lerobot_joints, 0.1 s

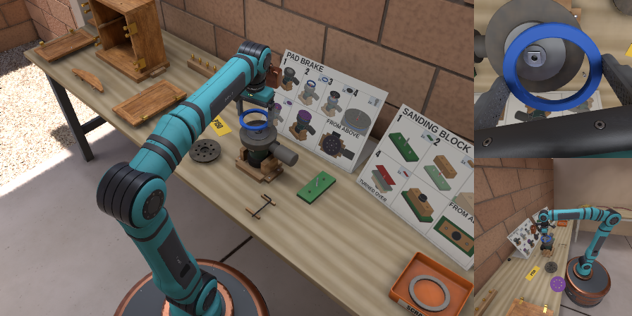R joints -7 -13 105 0 88 2, 516 53 212, 0 1 -100, -8 100 1, 102. Base. Camera -327 -559 1084, 54 45 -71, 60 -80 -5
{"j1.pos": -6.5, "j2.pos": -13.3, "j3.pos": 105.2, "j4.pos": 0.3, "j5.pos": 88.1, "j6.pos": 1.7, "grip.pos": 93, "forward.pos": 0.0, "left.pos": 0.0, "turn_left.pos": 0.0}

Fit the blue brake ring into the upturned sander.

{"j1.pos": -4.4, "j2.pos": -14.7, "j3.pos": 107.8, "j4.pos": -0.2, "j5.pos": 86.9, "j6.pos": -0.9, "grip.pos": 84, "forward.pos": 0.1, "left.pos": 0.1, "turn_left.pos": 0.0}
